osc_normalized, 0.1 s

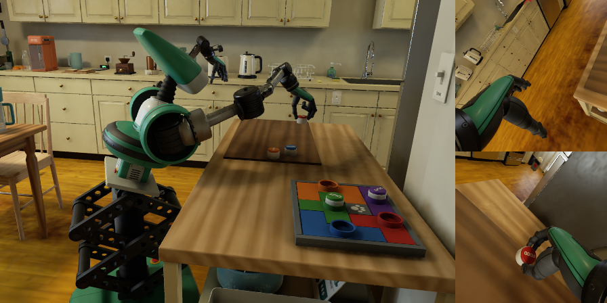R 730 -1 959, 1 0 -100, 95 -31 1, 36, tips 15 20 124, 24 72 125, 6 71 125, -10 42 56, -22 42 51. L 510 506 1059, 0 0 -100, -87 -49 0, 96, tips 15 12 123, 21 -106 124, 4 -106 125, -12 -107 122, -28 -104 102. Base. Camera -84 -1284 1284, 33 89 -32, 94 -34 2

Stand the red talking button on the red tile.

[0.000, 0.000, 0.000, 0.000, 0.000, 0.000, 0.55, 0.000, 0.000, 0.000, 0.000, 0.000, 0.000, 0.000, 0.000, 0.000, 0.000, 0.000, 0.000, 0.000, 0.000, 0.000, 0.000, 0.000, 0.000, 0.000, 0.000, 0.000, -1.00, 0.000, 0.000, 0.000, 0.000, 0.000, 0.000, 0.000, 0.000, 0.000, 0.000, 0.000, 0.000, 0.000, 0.000, 0.000, -0.017, -0.029, 0.002]
